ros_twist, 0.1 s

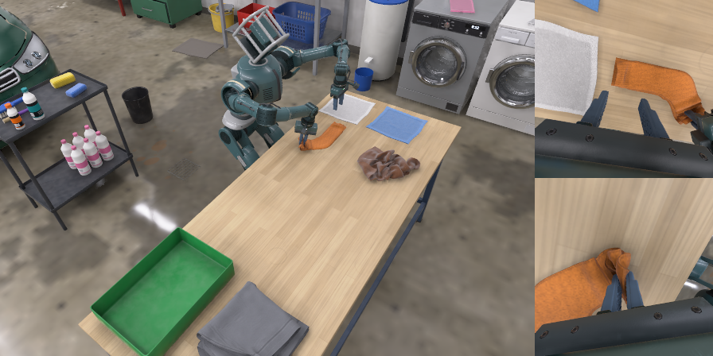R 362 -89 23, -15 -10 -98, -83 -53 18, 9. L 437 147 150, 0 0 -100, -2 -100 0, 50. Base. Camera 1217 -1493 1350, -45 57 -69, 81 58 -4

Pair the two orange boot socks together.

right_twist: {linear: {x: 0.009, y: 0.014, z: 0.011}, angular: {x: -0.40, y: 0.54, z: 0.00}}
right_gripper: {position: 0.009}
left_twist: {linear: {x: 0.000, y: 0.000, z: 0.000}, angular: {x: 0.00, y: 0.00, z: 0.00}}
left_gripper: {position: 0.050}
cmd_vel: {linear: {x: 0.000, y: 0.000}, angular: {z: 0.00}}
